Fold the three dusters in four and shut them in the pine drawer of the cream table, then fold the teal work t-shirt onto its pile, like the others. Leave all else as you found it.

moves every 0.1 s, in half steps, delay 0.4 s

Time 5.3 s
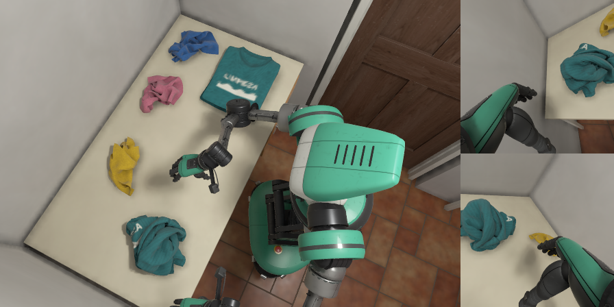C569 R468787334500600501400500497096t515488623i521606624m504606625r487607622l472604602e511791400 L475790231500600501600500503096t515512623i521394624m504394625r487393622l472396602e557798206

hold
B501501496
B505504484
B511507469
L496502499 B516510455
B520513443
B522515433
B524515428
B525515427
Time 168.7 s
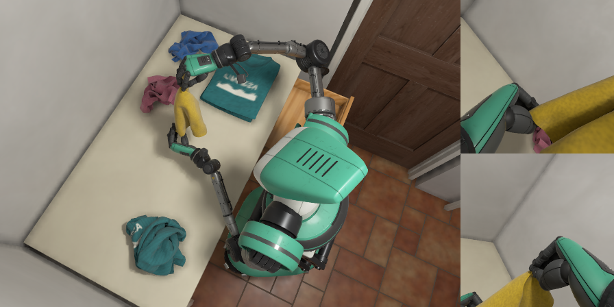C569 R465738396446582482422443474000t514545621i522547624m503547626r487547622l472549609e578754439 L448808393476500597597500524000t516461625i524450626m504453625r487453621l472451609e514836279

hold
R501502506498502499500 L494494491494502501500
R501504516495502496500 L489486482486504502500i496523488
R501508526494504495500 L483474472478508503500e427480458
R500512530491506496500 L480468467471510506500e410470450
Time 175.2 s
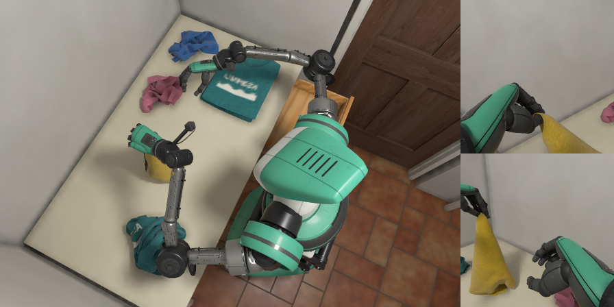C569 R466771413461577449408466518030t515524625i521569626m504570625r487570621l472572610e587770440 L429756361464585537578550462000t516459625i522448626m506453626r487453621l472451609e459778265

Re477548490
Re472550487
Rt500498500i500502500m500502500r500502500l500502500e472552484 L501498498
R506502502494502501500t500492500i500508500m500507500r500507500l500507500e488540486 L501488498499506504500
R514508508487506500500e512526491 L501476496498512509500
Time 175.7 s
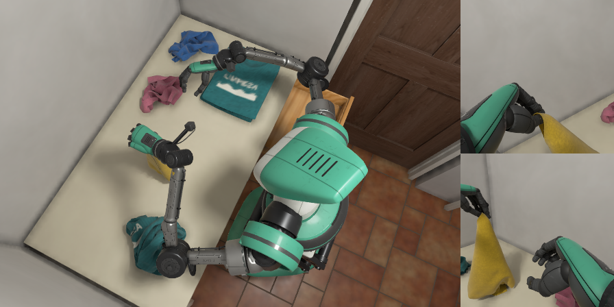C569 R466771413462577449408466518030t515524625i521569626m504570625r487570621l472572610e583780439 L429756361464585537578550462000t516459625i522448626m506453626r487453621l472451609e459778265

R522514514480510500500e534516495 L504460495499520512500
R526520515476512499500 L504450495498526516500
R528522513471514498500 L504448495498528516500
R524522511471514498500 L503450492498528516500
R522524507471514498500 L505452494498528516500
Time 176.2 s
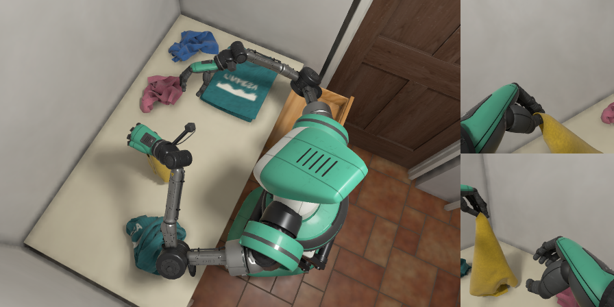C569 R468772414460575447408466522042t515518625i521575626m504575625r487576621l472578610e580791435 L429754361463584538575552458000t516459625i522448626m506453626r487453621l472451609e459777264

R519524504473514500500 L505454494498528519500
R517524500473514500500 L505458494500528517500
R516526499473514500500 L505462494499528514500
R514526495473518502500 L506464495500528513500
R512526491476522505500 L506464495503528510500
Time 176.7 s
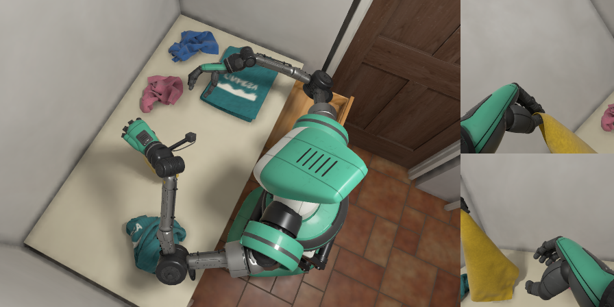C569 R474777417453560435412475540045t515517625i521577626m504577625r487577621l472579610e594794433 L430741360461580546554560441000t516459625i522448626m506453626r487453621l472451609e459774260

R511526486478522506500 L508466496504530508500
R510528483480522507500 L506466495504530508500
R507528480480522507500 L508470496504530508500
R504528478478522506500 L510470497504530508500
R504528475478522506500 L510472497504528508500
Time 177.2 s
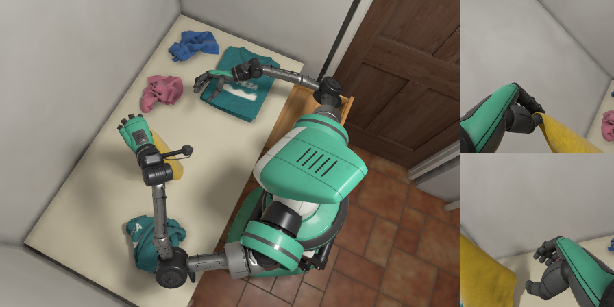C569 R477783416441543431421485559045t515517625i521577626m504577625r487577621l472579610e604798428 L431730359464575556529566431000t516459625i522448626m506453626r487453621l472451609e459772257

R502528474478522506500 L510474497503528510500
R499524474482518504500 L508480496502524507500
R497514480488514503500 L507486498502516504500
R498508489 L503494500502508501500
R500502497499502502500 L502498501
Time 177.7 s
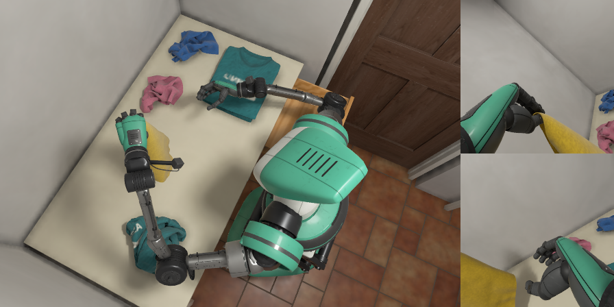C569 R478789412426527438434493575045t515517625i521577626m504577625r487577621l472579610e610811417 L434722358474570566507570429000t516459625i522448626m506452626r487453621l472451609e458771260

hold
hold
hold
hold
hold
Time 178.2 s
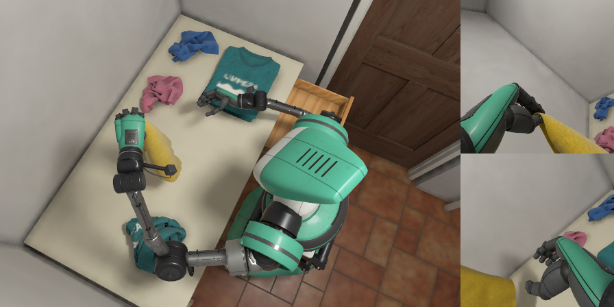C569 R478794407418517445444500583045t515517625i521577626m504577625r487577621l472579610e608823405 L435718358481568571493571430000t516459625i522448626m506452626r487453621l472451609e458771262

hold
hold
hold
hold
hold
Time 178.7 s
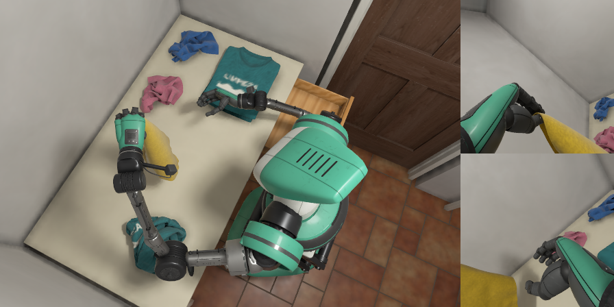C569 R478794408418517445444500583045t515517625i521577626m504577625r487577621l472579610e608823405 L435718358481568571493571430000t516459625i522448626m506452626r487453621l472451609e458771262

hold
hold
hold
hold
hold
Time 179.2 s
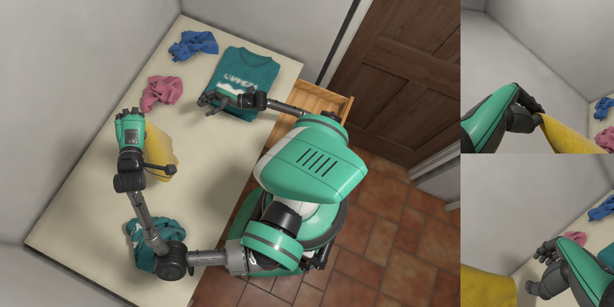C569 R478794408418517445444500583045t515517625i521577626m504577625r487577621l472579610e608823405 L435718358481568571493571430000t516459625i522448626m506452626r487453621l472451609e458771262

hold
hold
hold
hold
hold
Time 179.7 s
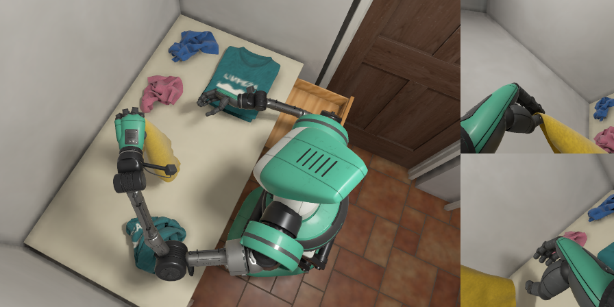C569 R478794408418517445444500583045t515517625i521577626m504577625r487577621l472579610e608823405 L435718358481568571493571430000t516459625i522448626m506452626r487453621l472451609e458771262

hold
hold
hold
hold
hold
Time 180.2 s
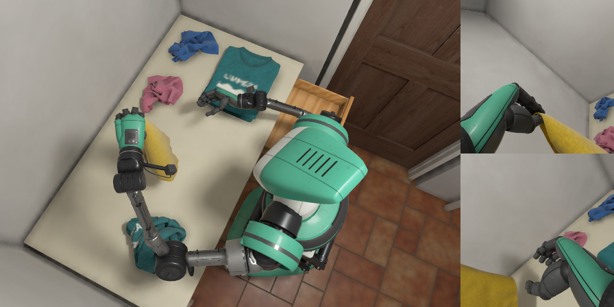C569 R478794408418517445444500583045t515517625i521577626m504577625r487577621l472579610e608823405 L435718358481568571493571430000t516459625i522448626m506452626r487453621l472451609e458771262

hold
hold
hold
hold
hold
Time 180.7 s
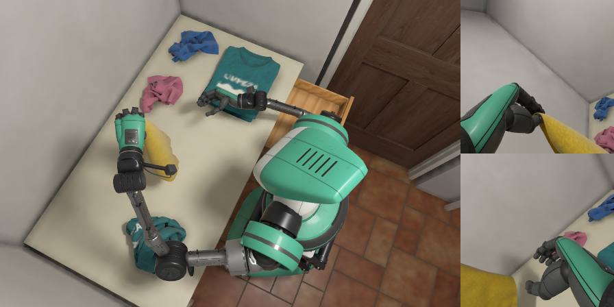C569 R478794408418517445444500583045t515517625i521577626m504577625r487577621l472579610e608823405 L435718358481568571493571430000t516459625i522448626m506452626r487453621l472451609e458771262

hold
hold
hold
hold
hold
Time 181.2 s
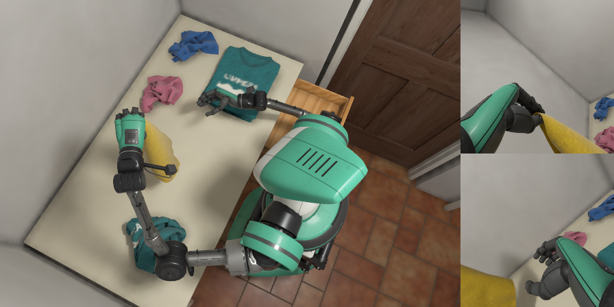C569 R478794408418517445444500583045t515517625i521577626m504577625r487577621l472579610e608823405 L435718358481568571493571430000t516459625i522448626m506452626r487453621l472451609e458771262

hold
hold
hold
hold
hold
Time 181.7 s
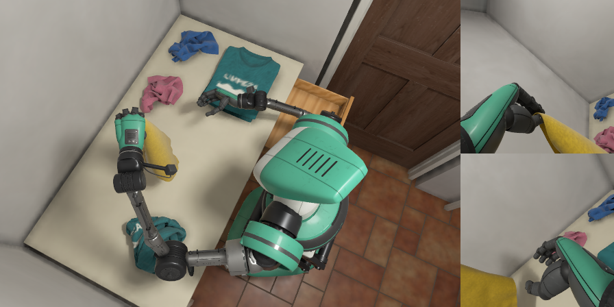C569 R478794408418517445444500583045t515517625i521577626m504577625r487577621l472579610e608823405 L435718358481568571493571430000t516459625i522448626m506452626r487453621l472451609e458771262

hold
hold
hold
hold
hold
